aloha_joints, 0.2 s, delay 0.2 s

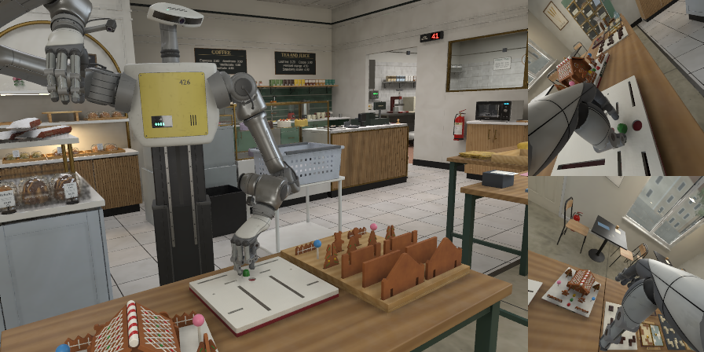R joints 87 70 -56 106 -103 86 -124, 602 -201 1322, 0 0 -100, 100 0 0, 104, tips 9 -10 133, 25 112 135, 7 113 135, -11 113 131. L joints 3 24 -26 116 35 -70 -19, 489 156 846, 2 -1 -100, -60 80 -2, 16, tips 15 -28 134, 17 -74 136, 6 -47 79, -11 -43 71. Torso joints 861. Base. Camera 1492 -14 1298, -96 22 -19, 23 97 -4
[0.047, 0.415, -0.452, 2.033, 0.611, -1.221, -0.334, 0.16, 0.015, -0.028, 0.134, 0.017, -0.074, 0.136, 0.006, -0.047, 0.079, -0.011, -0.043, 0.071, 1.519, 1.217, -0.977, 1.851, -1.805, 1.500, -2.171, 1.00, 0.009, -0.010, 0.133, 0.025, 0.112, 0.135, 0.007, 0.113, 0.135, -0.011, 0.113, 0.131, 0.861, 0.000, 0.000, 0.000]

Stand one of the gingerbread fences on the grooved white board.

[0.086, 0.566, -0.382, 2.153, 0.892, -1.328, -0.466, 0.05, 0.016, -0.036, 0.133, 0.017, -0.065, 0.134, 0.007, -0.047, 0.078, -0.011, -0.044, 0.071, 1.521, 1.216, -0.977, 1.850, -1.805, 1.502, -2.170, 1.00, 0.009, -0.010, 0.133, 0.025, 0.112, 0.135, 0.007, 0.113, 0.135, -0.011, 0.113, 0.131, 0.861, 0.000, 0.000, 0.000]
